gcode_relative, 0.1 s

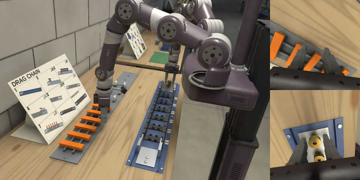R 234 -530 27, 0 -1 -100, -100 2 0, 41. L 466 136 81, 0 0 -100, -38 92 0, 42. Base. Camera 144 958 656, 20 -88 -44, -96 -25 7

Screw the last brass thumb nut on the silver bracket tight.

T1 G91 G1 X0.2 Y-0.1 Z-0.3 A0.0 B0.0 C0.0 S1.2
